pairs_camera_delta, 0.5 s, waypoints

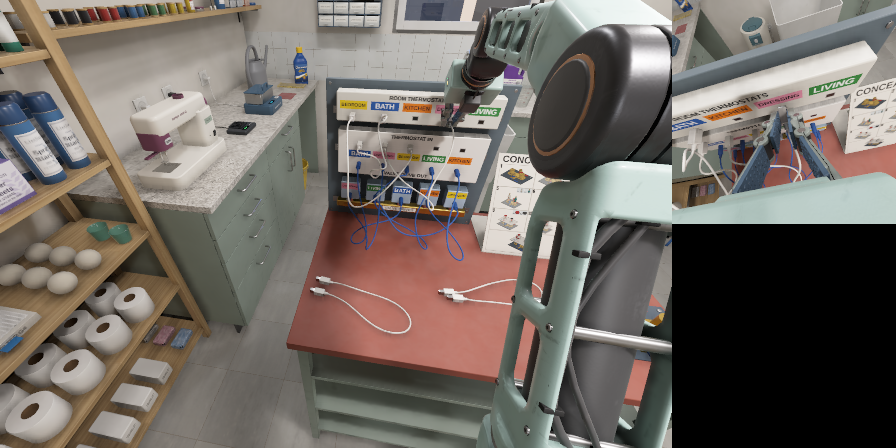R 291 -266 718, 12 10 99, 99 11 -13, 13. Base. Camera 637, 0 -77 -64

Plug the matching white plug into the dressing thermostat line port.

position x=+0 y=-3 z=+6 rotation rx=+1.1 ry=+0.1 rz=-0.2 grip=-13 | base forward=+0 left=+0 turn_left=+0.0
